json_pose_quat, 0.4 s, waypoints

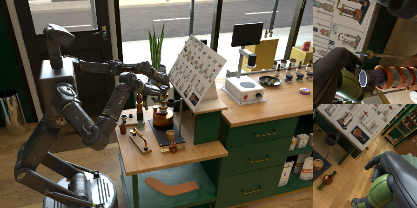R 472 -315 382, 17 3 -99, 97 18 17, 48, tips 15 4 124, 15 90 126, 6 43 74, -10 40 66, -21 39 59. L 626 19 288, 18 47 -86, -95 32 -3, 18, tips 15 -24 124, 16 -69 125, 6 -45 63, -10 -43 55, -22 -42 51. Base. Camera 159 -1460 1074, 24 83 -50, 96 -28 -1
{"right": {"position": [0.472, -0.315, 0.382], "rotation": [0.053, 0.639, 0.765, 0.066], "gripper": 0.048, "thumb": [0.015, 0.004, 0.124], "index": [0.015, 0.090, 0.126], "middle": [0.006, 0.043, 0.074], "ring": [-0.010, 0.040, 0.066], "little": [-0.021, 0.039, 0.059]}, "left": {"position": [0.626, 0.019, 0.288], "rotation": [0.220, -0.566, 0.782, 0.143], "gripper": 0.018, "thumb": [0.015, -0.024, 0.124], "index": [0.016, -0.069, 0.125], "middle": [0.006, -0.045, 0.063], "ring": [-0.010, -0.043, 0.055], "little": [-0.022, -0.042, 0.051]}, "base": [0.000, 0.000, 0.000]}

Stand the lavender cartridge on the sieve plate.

{"right": {"middle": [0.006, 0.044, 0.073], "little": [-0.022, 0.039, 0.060]}, "left": {"position": [0.626, 0.019, 0.285], "gripper": 0.003, "thumb": [0.016, -0.039, 0.120], "index": [0.018, -0.054, 0.121], "middle": [0.007, -0.045, 0.063], "ring": [-0.010, -0.044, 0.055], "little": [-0.021, -0.042, 0.052]}}
